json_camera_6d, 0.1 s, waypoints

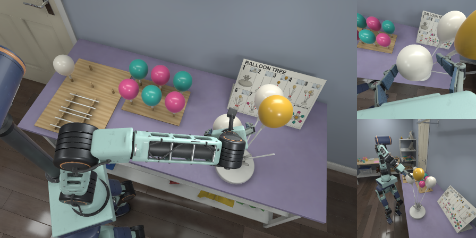R 177 36 886, 18 -15 97, 96 -18 -21, 118. Base. Camera 1225, 5 -49 -87
{"arm": {"position": [0.177, 0.036, 0.886], "rotation": [-0.203, -0.972, -0.116, 0.962, -0.176, -0.210], "gripper": 0.118}, "base": [0.000, 0.000, 0.000]}

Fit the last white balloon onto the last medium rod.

{"arm": {"position": [0.172, 0.041, 0.861], "rotation": [-0.215, -0.971, -0.107, 0.960, -0.190, -0.204], "gripper": 0.118}, "base": [0.000, 0.000, 0.000]}
